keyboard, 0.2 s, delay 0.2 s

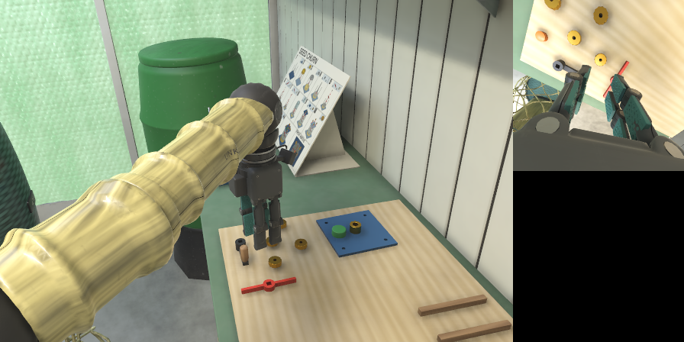R -18 449 608, 0 100 1, 43 1 -90, 35. Base. Camera 555, -3 47 88, 100 6 0

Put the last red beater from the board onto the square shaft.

> d1 f18 s8 e3
